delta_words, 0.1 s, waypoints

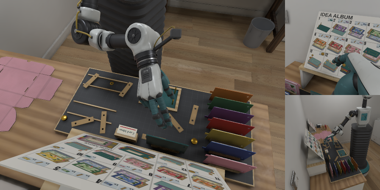R 66 463 242, 48 79 -38, -25 -29 -92, 96, tips 15 -12 123, 23 106 124, 6 106 125, -10 40 66, -21 39 60. Base. Camera 725, -2 85 53, 100 3 0

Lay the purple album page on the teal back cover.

R right 36 down 36 away 13 tipaway 6 cw 2 tipright 2t500500500i500500500m500500500r500500500l500500500 B500500500
